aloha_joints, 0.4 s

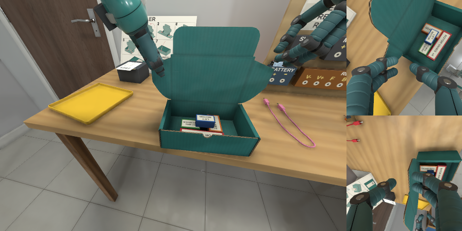R joints 67 59 -46 99 83 -73 -131, 542 -157 207, 29 38 -88, -95 5 -30, 28, tips 0 -23 146, 12 22 146, -12 22 146. L joints 85 64 -76 120 -112 63 -68, 476 115 179, 41 -24 -88, -81 -54 -22, 20, tips 0 18 144, 12 -19 145, -12 -19 145. Torso joints 483. Base. Head 12 38. Camera 192 18 271, 77 16 -62, 21 -98 0
[1.478, 1.113, -1.325, 2.099, -1.963, 1.093, -1.182, 0.16, 0.000, 0.018, 0.144, 0.012, -0.019, 0.145, -0.012, -0.019, 0.145, 1.176, 1.030, -0.806, 1.728, 1.446, -1.266, -2.281, 0.22, 0.000, -0.023, 0.146, 0.012, 0.022, 0.146, -0.012, 0.022, 0.146, 0.483, 0.000, 0.000, 0.000, 0.208, 0.666]

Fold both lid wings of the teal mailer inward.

[1.509, 1.190, -1.307, 1.924, -1.678, 1.000, -1.840, 0.22, 0.000, 0.023, 0.145, 0.012, -0.022, 0.146, -0.012, -0.022, 0.146, 1.177, 1.025, -0.807, 1.739, 1.437, -1.261, -2.276, 0.22, 0.000, -0.023, 0.145, 0.012, 0.022, 0.146, -0.012, 0.022, 0.146, 0.483, 0.000, 0.000, 0.000, 0.205, 0.667]
